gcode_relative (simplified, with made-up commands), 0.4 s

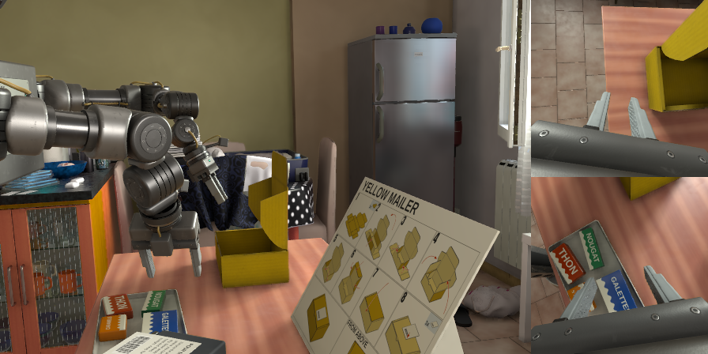R 503 -323 113, 6 47 -88, 99 -13 0, 75. L 594 204 143, 46 -9 -88, -19 -98 0, 30. Base. Camera 600 -1280 420, 8 99 -15, 100 -9 -4

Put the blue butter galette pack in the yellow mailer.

T1 G91 G1 X-15.1 Y-28.2 Z-44.4 A-1.4 B0.3 C9.5 S75.0
